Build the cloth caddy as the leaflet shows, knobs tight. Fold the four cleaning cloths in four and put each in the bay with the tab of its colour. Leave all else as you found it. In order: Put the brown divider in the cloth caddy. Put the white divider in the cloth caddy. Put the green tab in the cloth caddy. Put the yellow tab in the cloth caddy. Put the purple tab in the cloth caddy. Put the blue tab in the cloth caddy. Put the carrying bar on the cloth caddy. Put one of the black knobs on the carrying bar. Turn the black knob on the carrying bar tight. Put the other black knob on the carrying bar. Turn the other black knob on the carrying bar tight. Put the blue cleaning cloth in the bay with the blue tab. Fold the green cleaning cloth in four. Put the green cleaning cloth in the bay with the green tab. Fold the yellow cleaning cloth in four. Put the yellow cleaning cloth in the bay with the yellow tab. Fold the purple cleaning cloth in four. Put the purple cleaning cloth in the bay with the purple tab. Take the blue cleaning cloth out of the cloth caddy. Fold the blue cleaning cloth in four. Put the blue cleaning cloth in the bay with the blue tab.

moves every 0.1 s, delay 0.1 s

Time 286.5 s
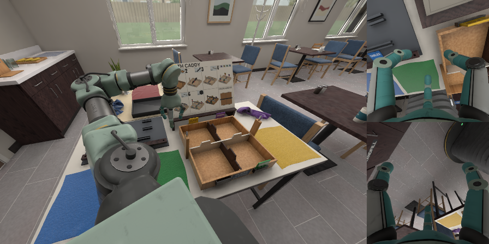C539 R618577184500600500447500585142t500418647i571541647m429541647e578502129 L482600373500600500582500557074t500545647i539477647m461477647e416549348 E558540

L466502493500474500500t500501500e474498477
L466502493500474500500t500502500i502499500m499499500
L466502493500474500500
L466502493500474500500m498499500
L466502493500475500500t500501500
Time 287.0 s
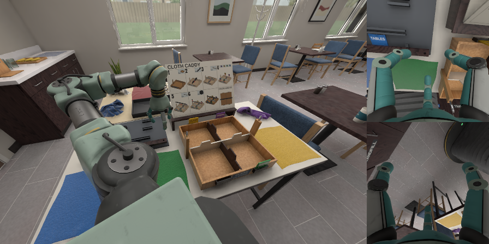C539 R618577184500600500447500585142t500418647i571541647m429541647e579502129 L470601371500600500561500579078t500547647i541476647m460477647e408548341 E558540

L466502493500475500500t500501500i501499500m498499500
L466502493500474500500t500501500
L466502493500474500500t500502500i502499500e480503474
L466502493500474500500e481505474
L465502493500474500500m499499500
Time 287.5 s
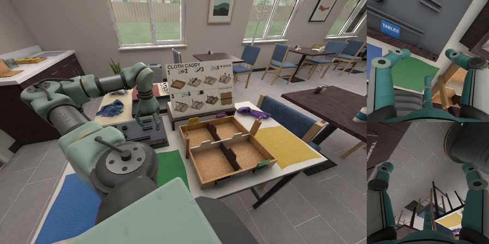C539 R619577185500600500447500585142t500418647i571541647m429541647e579502129 L456602369500600500528500596081t500549647i542475647m458476647e398548329 E558540

L465503494500474500500
L463506494500474500500
L459511495500476501500
L455517496500477501500e484509470
L451523497500478501500
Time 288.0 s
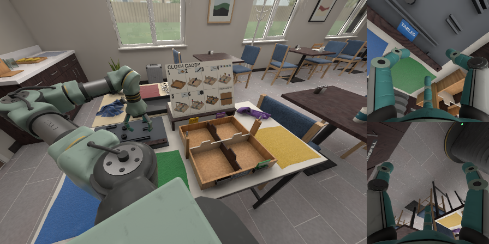C539 R619577185500600500447500585142t500418647i571541647m429541647e579502129 L442606367500600500496500600083t500549647i542475647m457475647e392550318 E558540

L450528498500479500500
L455530498500482500500
L462530498500485500500
L474528498
L484526499e496516490
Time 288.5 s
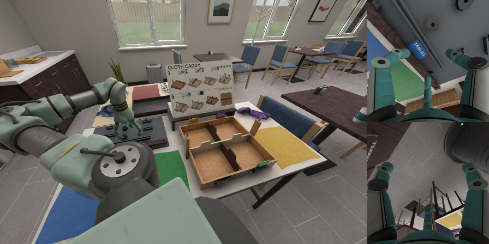C539 R619578185500600500447500585142t500418647i571541647m429541647e579502129 L428616367500600500474500597083t500549647i542475647m457475647e388555310 E558540

L492523499
L496520499
L498516499
L499513499
hold
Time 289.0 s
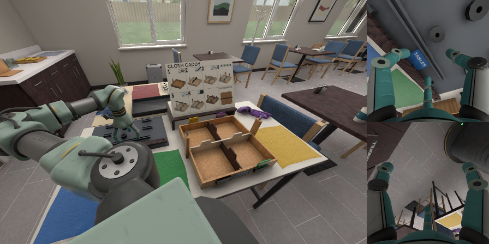C540 R622575181500600500447500585142t500418647i571541647m429541647e581501125 L429623364500600500472500596083t500549647i542475647m457475647e391558305 E558540

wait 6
L500499500
hold
hold
L500499499
hold
hold
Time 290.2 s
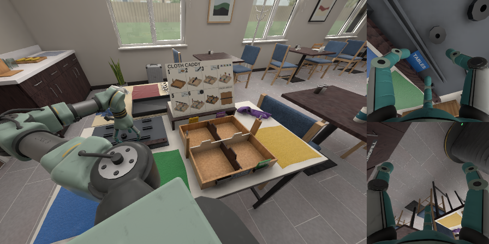C540 R621575181500600500447500585142t500418647i571541647m429541647e581501125 L429624364500600500472500596083t500549647i542475647m457475647e391559305 E558540

L500500499
L500501499
L500503499
L500505499t500499500i499501500m501501500
L499507499
L499508499
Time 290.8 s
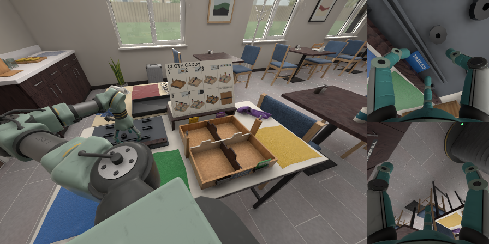C540 R621575181500600500447500585142t500418647i571541647m429541647e581501125 L429626364500600500472500596082t500549647i542476647m458475647e391559305 E558540

L499509500
L500508500
L500506500
L500504499
L499502499
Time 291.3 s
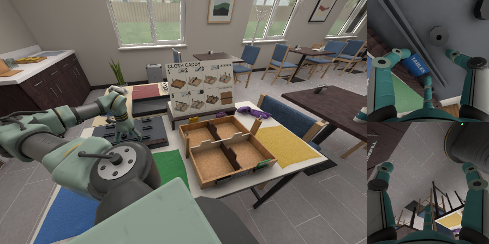C540 R622575181500600500447500585142t500418647i571541647m429541647e581501125 L429629364500600500472500596081t500549647i542476647m458476647e391561306 E558540

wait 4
L500500499
hold
L500501499
L499501499
L499502499
hold
hold
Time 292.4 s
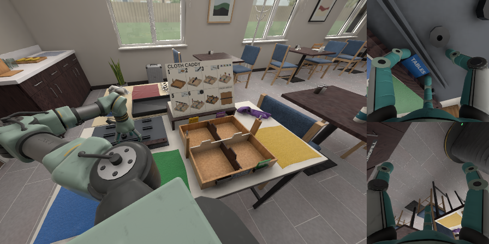C540 R622575180500600500447500585142t500418647i571541647m429541647e581501125 L429630364500600500472500596080t500549647i542476647m458476647e391561306 E558540

Li500499500
Lm500499500
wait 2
Lt500495500i495502500m505502500
hold
Lt500495500
Lt500495500i496502500m504502500
Lt500494499i493504499m508504499
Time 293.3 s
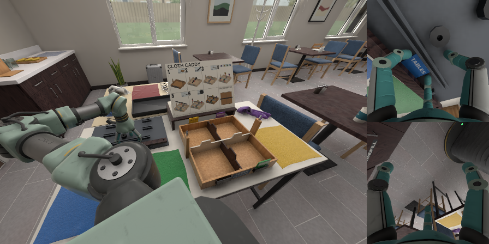C540 R621575181500600500447500585142t500418647i571541647m429541647e581501126 L429630364500600500472500596073t500543647i539478646m461477646e391561306 E558540

Lt500482496i478513494m522513494
Lt500472491i466520486m534520486
Lt500482494i475514491m525514491
Lt500515504i503494502m497494502
Lt500523506i504493502m496492502
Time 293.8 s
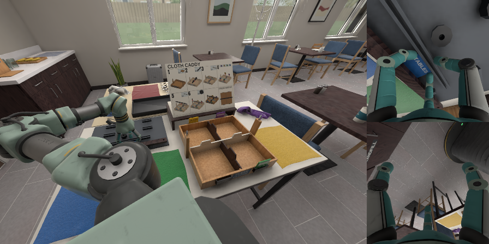C540 R622576181500600500447500585142t500418647i571541647m429541647e581501126 L429630364500600500472500596049t500525642i533485645m467486645e391561306 E558540

Li504492502m495491502
Lt500506501i504493502m496493502
Lm498494501
L499499499t500499500i502495501
hold
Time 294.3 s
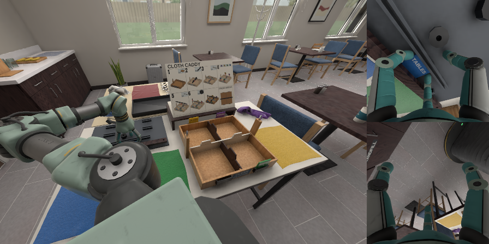C540 R621575181500600500447500585142t500418647i571541647m429541647e581501125 L429630364500600500472500596068t500543647i536479647m464478647e391561306 E558540

Lt500499500m499498501
Li501498500
Li501499500m499501500
Lt500498500i500501500m500502500
Lt500496499i496505499m504505499
L499500499t500489497i487510496m514510496
Lt500482495i477515492m523514492
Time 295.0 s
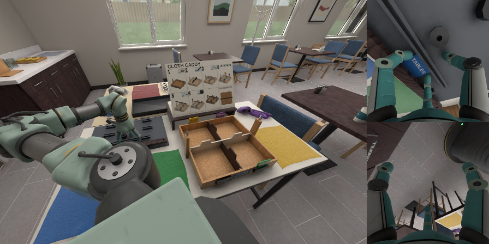C540 R621575181500600500447500585142t500418647i571541647m429541647e581501125 L429630364500600500472500596061t500537646i534480646m466481646e391561306 E558540

L499500499t500503500i500500501m500499500
Lt500509502m498497501
Lt500511503m498496501
Li502497501m498497501
Lm499497501
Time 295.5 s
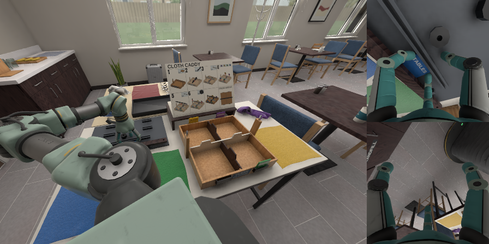C540 R621575181500600500447500585142t500418647i571541647m429541647e581501126 L429630364500600500472500596061t500539646i533481646m466481646e391561306 E558540

hold
Li501498500
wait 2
L500500499501500500500i499499500
L500499499
L500499499502500501500
L500498499503500501500i498500500
L500497499504500501500m501500500
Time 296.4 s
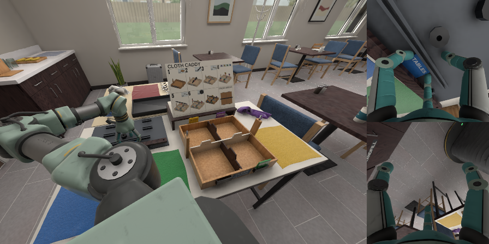C540 R621575181500600500447500585142t500418647i571541647m429541647e581501125 L429630364500600501472499596065t500539647i536479647m465479647e391561305 E558540

L500496498505500501500
L499495498506500501500i498501500
L499495498506500502500i498501500m501501500
L499495499506500502500
L500495499506500502500i500501500
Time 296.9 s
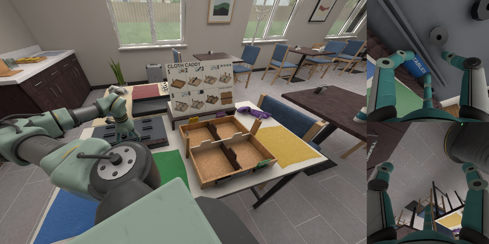C540 R621575180500600500447500585142t500418647i571541647m429541647e581501125 L429629364498600507472492596063t500539647i534480647m466479647e390561302 E558540

L500495499506500501500
L500496499505500501500
L499496499504500501500
hold
hold
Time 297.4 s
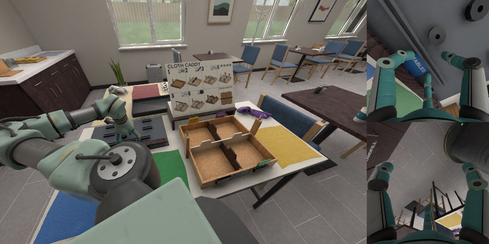C540 R621575181500600500447500585142t500418647i571541647m429541647e581501125 L429627364496599514472486595063t500539647i534481647m466480647e389561300 E558540

hold
hold
L500496499t500501500i501499500m499500500
L500492499498500499500t500502500i502499500
L500487500495500498500
L499482500492500498500t500502500i502499500m498499500
